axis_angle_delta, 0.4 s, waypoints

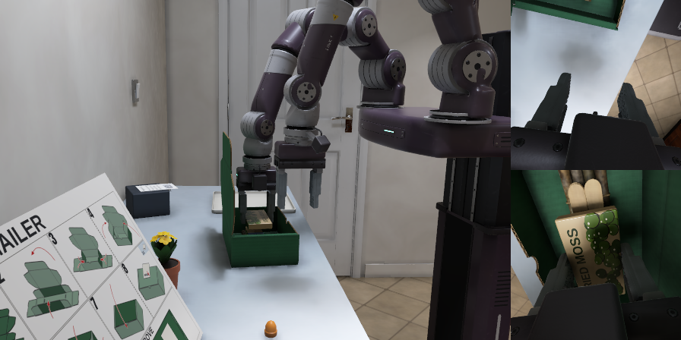R 445 -5 76, 0 -1 -100, 100 -1 0, 57. L 392 176 163, 1 0 -100, -100 0 -1, 58. Base. Camera 639 1087 413, -17 -97 -19, -99 17 1

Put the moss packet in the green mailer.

right position: 0.1 0.0 -3.2; rotation: 0.22 -0.97 -0.09 0.5; gripper: 5.2
left position: 0.0 0.0 0.0; rotation: 0.91 0.40 -0.04 0.1
base: 0.0 0.0 0.0
